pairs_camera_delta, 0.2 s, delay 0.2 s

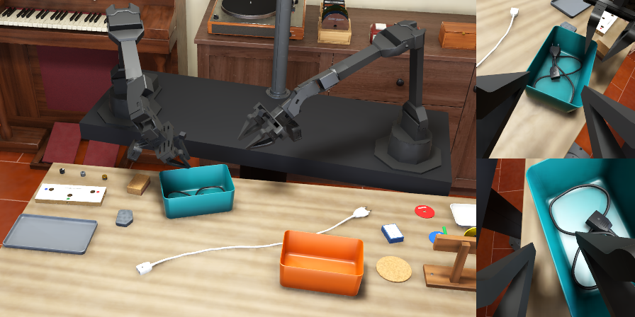R -149 9 1742, 55 63 55, 10 60 -79, 39. L 22 -45 1683, -75 66 7, -40 -53 75, 50. Camera 1137, 2 -81 -58

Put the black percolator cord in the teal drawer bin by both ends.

R: position x=+1 y=-4 z=+12 rotation rx=-0.6 ry=+0.9 rz=+0.1 grip=-1 | L: position x=+2 y=-1 z=+1 rotation rx=-0.3 ry=+0.1 rz=+0.5
